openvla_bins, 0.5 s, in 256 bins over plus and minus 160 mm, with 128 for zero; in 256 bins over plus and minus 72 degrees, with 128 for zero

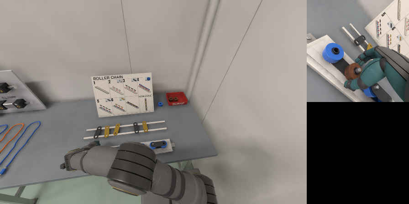R -318 282 625, 0 73 68, -14 -67 72, 51, tips 12 7 105, 18 71 105, 4 71 105. Base. Head -8 43. Camera 669, 0 -73 -68

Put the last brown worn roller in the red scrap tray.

128 128 128 128 128 128 108 128 130 128 128 124 128 128 124 128 128 128 128 128 128
